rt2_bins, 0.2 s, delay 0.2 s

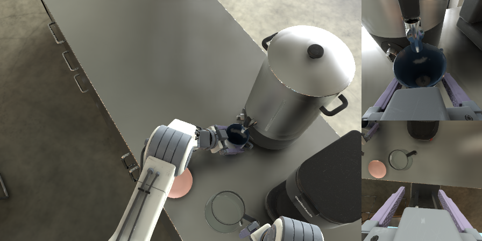R 599 113 348, 0 0 -100, 0 -100 0, 80. L 839 427 36, 75 -16 -64, -21 -98 0, 75. Camera 426 171 1084, 24 36 -90, 85 -52 2

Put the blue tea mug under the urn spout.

0 128 128 128 128 128 128 0 129 128 128 128 128 128 0
